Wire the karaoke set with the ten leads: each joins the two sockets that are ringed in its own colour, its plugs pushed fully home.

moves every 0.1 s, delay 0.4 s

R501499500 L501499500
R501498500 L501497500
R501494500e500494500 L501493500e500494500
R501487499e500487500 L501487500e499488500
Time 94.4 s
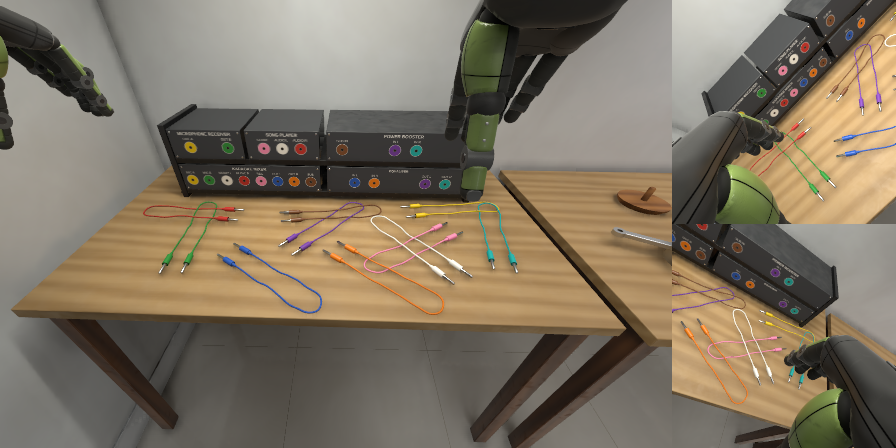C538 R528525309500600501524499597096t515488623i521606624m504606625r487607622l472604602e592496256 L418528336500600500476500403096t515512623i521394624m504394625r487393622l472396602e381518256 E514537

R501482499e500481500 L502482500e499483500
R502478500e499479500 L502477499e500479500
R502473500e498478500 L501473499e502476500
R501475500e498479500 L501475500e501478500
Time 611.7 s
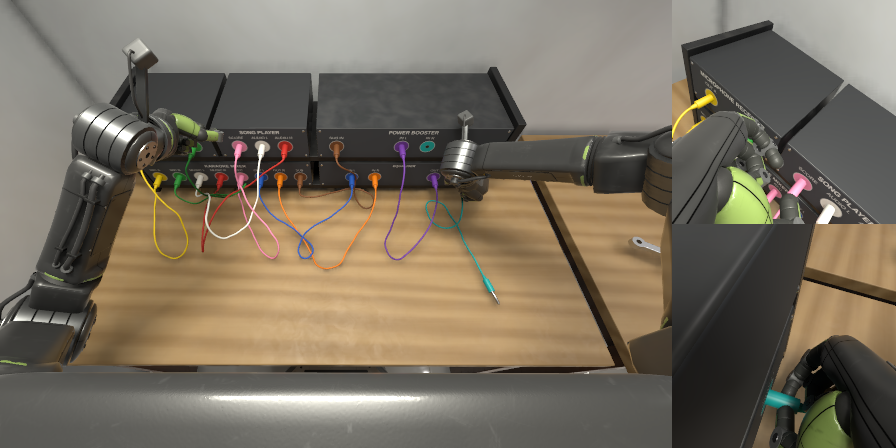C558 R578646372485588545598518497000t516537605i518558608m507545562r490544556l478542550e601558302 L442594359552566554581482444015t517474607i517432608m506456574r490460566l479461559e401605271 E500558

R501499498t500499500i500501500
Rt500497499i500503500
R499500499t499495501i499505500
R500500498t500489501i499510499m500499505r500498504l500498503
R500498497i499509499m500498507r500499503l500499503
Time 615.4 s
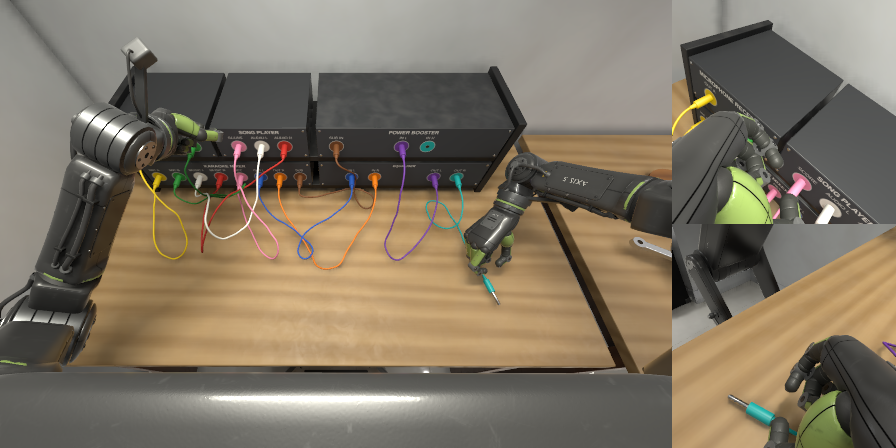C559 R586649312522585452409501459014t517526606i517568607m506544574r490540566l479539559e614569288 L442594358552566554581482444015t517474607i517432608m506456574r490460566l479461559e400605270 E500558

R499499499
hold
R501502496501500500500
R502505492
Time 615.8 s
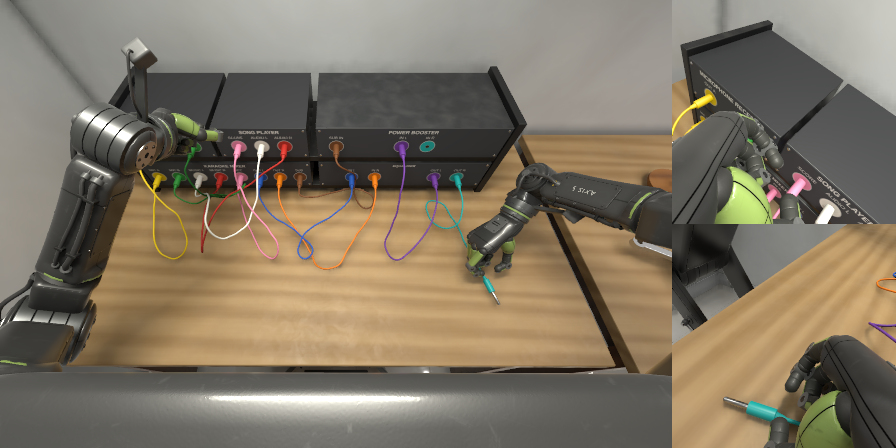C559 R587653311513584448403500476014t517526606i517568607m506544574r490540566l479539559e615571286 L442594358552566554581482444015t517474607i517432608m506456574r490460566l479461559e400605270 E500558

R503508490
R503511490500501500500
R502512492
R500511496
R499508499
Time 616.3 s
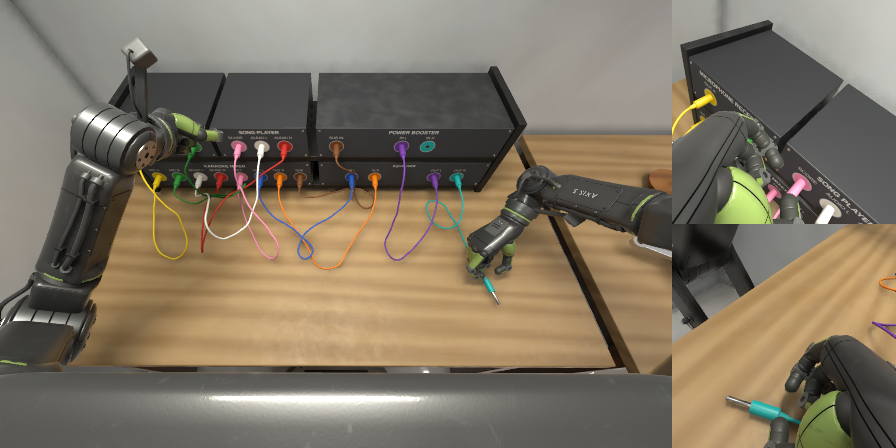C559 R587655310513585449403500476014t517526606i517568607m506544574r490540566l479539559e616571285 L442594358552566554581482444015t517474607i517432608m506456574r490460566l479461559e400605270 E500558

R499504500501500500500
R500501499
hold
Rt499500501
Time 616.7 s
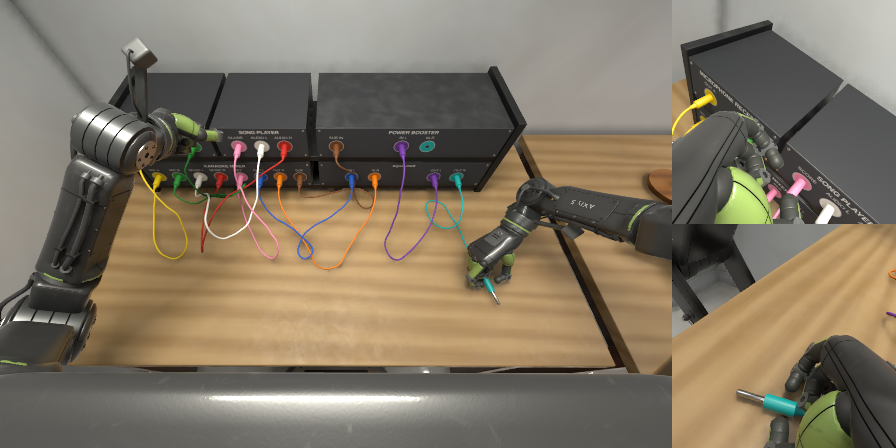C559 R588660307512585448403500477014t517526606i517568607m506544574r490540566l479539559e615574284 L442594358552566554581482444015t517474607i517432608m506456574r490460566l479461559e400605270 E500558

Ri500500501
hold
R500501499
R500502498
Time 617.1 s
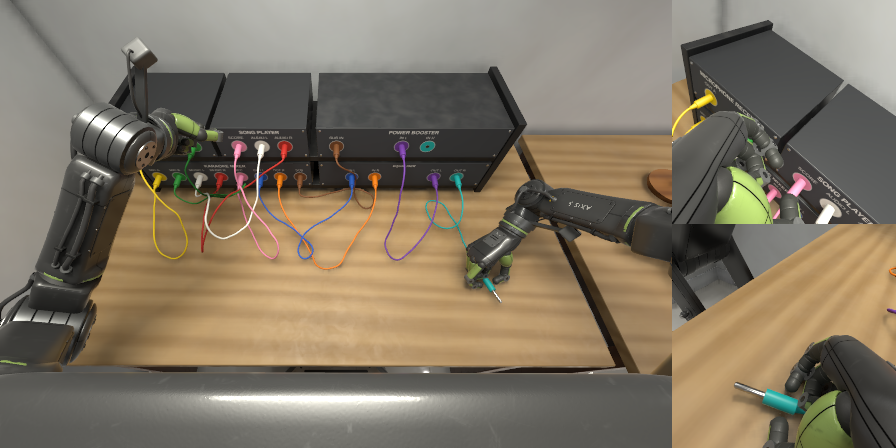C559 R588661307512585449403500477014t518526606i517567607m506544574r490540566l479539559e615574284 L442594358552566554581482444015t517474607i517432608m506456574r490460566l479461559e400605270 E500558

R500503498
R501504498t498500500i499501500
hold
Ri499501501
Rt497500501
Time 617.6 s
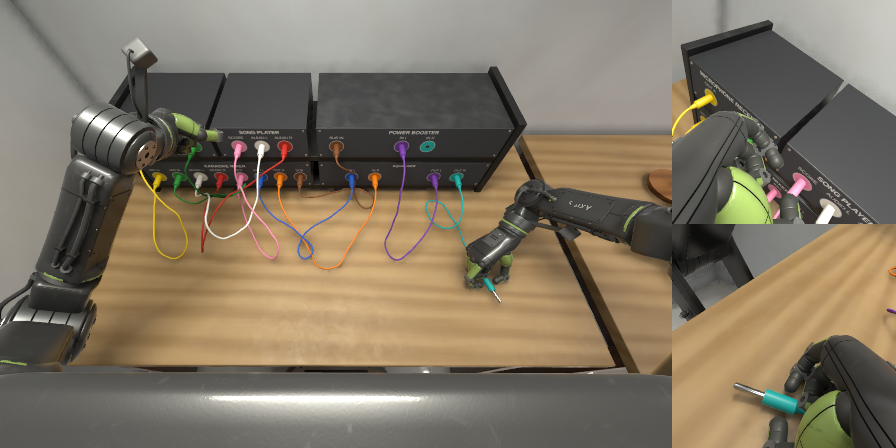C559 R588661307512585449403500477014t518526606i518567608m506544574r490540566l479539559e615574284 L442594358552566554581482444015t517474607i517432608m506456574r490460566l479461559e401605270 E500558

hold
Rt498504501i500496501
Rt499505501
Ri500495500
Ri500495500
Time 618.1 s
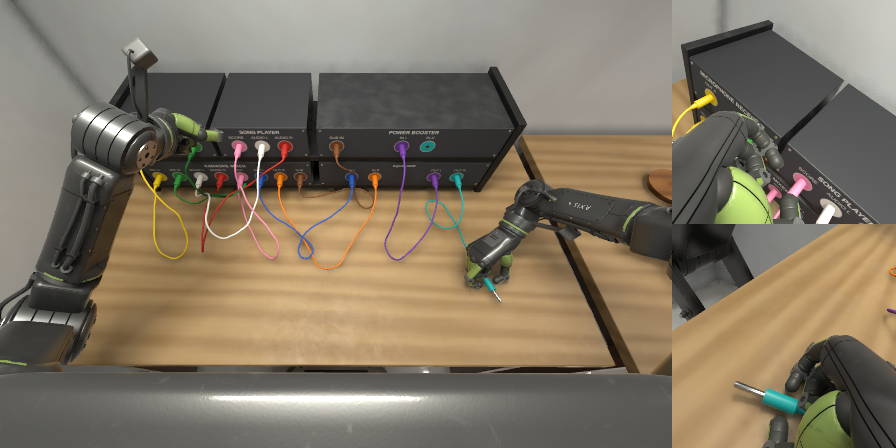C559 R588661308512585449403500477014t518526606i517567607m506544574r490540566l479539559e615575285 L442594359552566554581482444015t517474607i517432608m506456574r490460566l479461559e401605270 E500558

Rt499502500
Ri501496501
Rt498497500i500496501
Ri500496501
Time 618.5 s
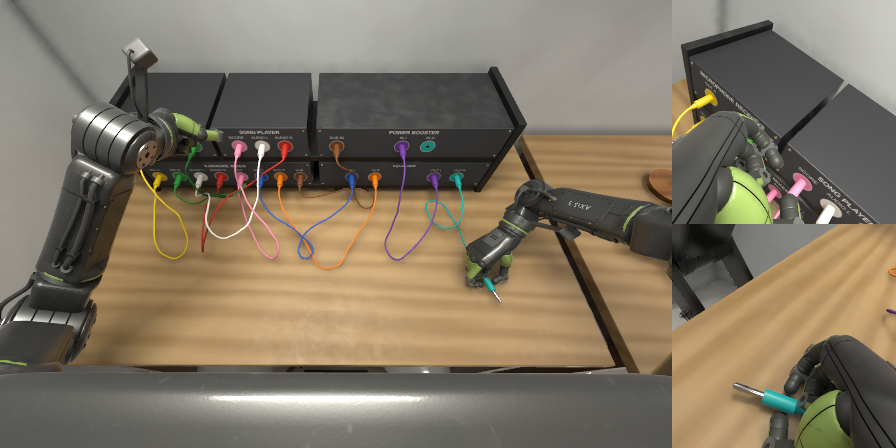C559 R588661308512585449403500477011t518529606i518565608m506544574r490540566l479539559e615575285 L442594359552566554581482444015t517474607i517432608m506456574r490460566l479461559e401605270 E500558

Ri500496500
Ri500496501
Ri501496501
Ri501496501
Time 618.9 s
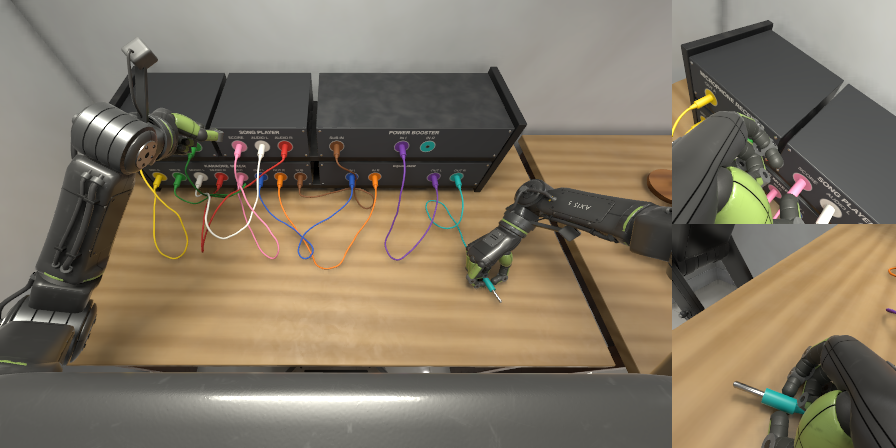C559 R588661308512585449403500477007t519531606i518561607m506544574r490540566l479539559e615575285 L442594359552566554581482444015t517474607i517432608m506456574r490460566l479461559e401605270 E500558

Ri501496501
Rt499500501i499500500
Rt499503500i500498499m500500499r500500498l500501499
Rt499504499i500497498m500500497r500500497l501500497
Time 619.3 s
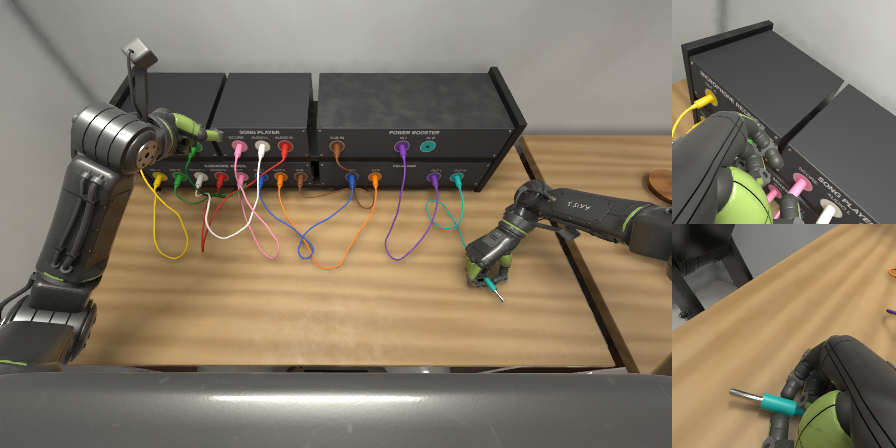C559 R588661308512585449403500477006t519529606i519557607m506544574r490540566l479539559e615575285 L442594359552566554581482444015t517474607i517432608m506456574r490460566l479461559e401605270 E500558

hold
R501503498m500500497r500500497l501501497
Rt499502499i500496499m500500497r500500497l500500498
Rm500500497l500500498
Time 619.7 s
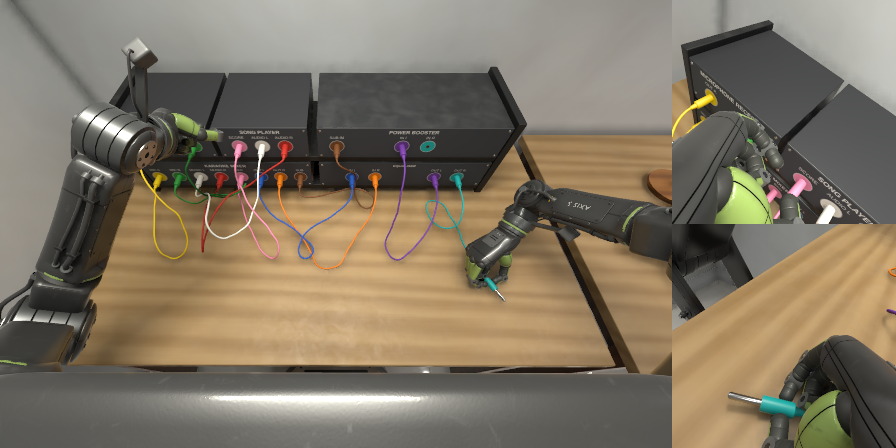C559 R588661307512585449403500477005t519529606i519555607m506544574r490541566l479539559e615575285 L442594359552566554581482444015t517474607i517432608m506456574r490460566l479461559e401605270 E500558

Rm500500497r500500497l500500498
Rt499505498i501493497m500500497
R501501498t500515493i503485491r500501498l500501499
R500498499t502525485i506476482l500501499
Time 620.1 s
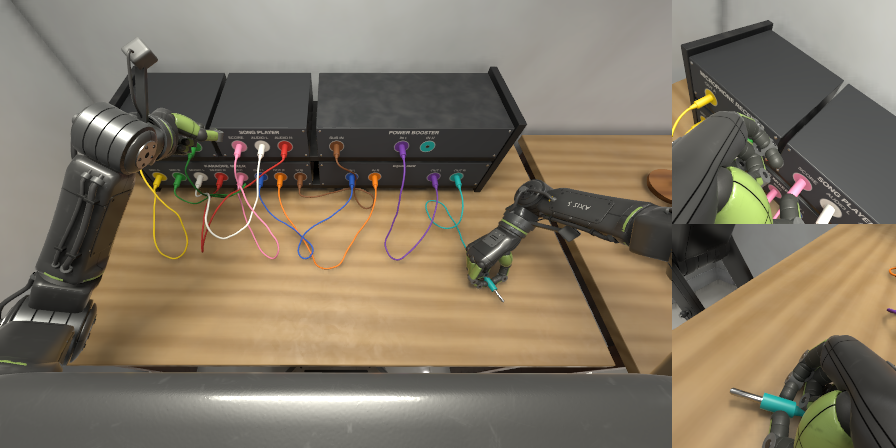C559 R588661308512585449403500477003t519531605i519555607m506544570r490540562l479540555e615575285 L442594359552566554581482444015t517474607i517432608m506456574r490460566l479461559e401605270 E500558

R499492499500498500500t503529479i507473476m500501498r500501498
R498485500501495500500t503528480i507472477m500501498l500501499
R495481502501487499500t502525483i506475480m500500497r500501497l500501498
R492480505501479499500t501520487i505477484m500500497
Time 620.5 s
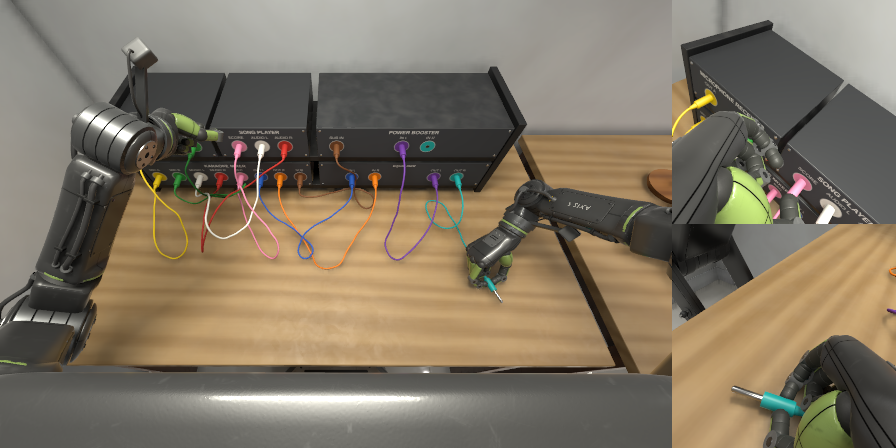C559 R588661307512585449403500477002t519533606i519555607m506544566r490540559l479540553e615575285 L442594359552566554581482444015t517474607i517432608m506456574r490460566l479461559e401605270 E500558

R489479508501473499500t500516490i504480487r499501497l500501498
R488478508501469498500t500513492i504483490m500501498
R488478508501467498500t500515490i504481487m500501500r499501499
R488478508501467499500t500513491i504482488
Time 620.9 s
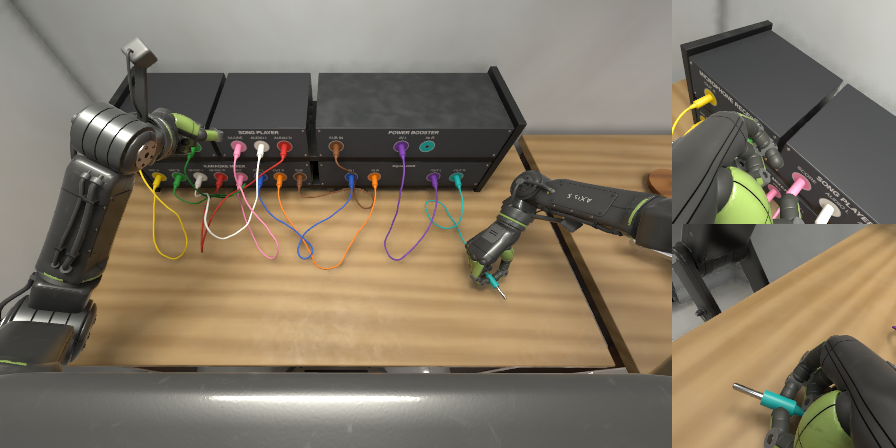C559 R587655308520586453407501463000t519534606i519555608m506544564r490542557l478541552e615572285 L442593358552566554581482444015t517474607i517432608m506456574r490460566l479461559e400605270 E500558

R488479508501467499500
R487481508502467499500l500500501
R485484509502467499500
R484487510502467499500
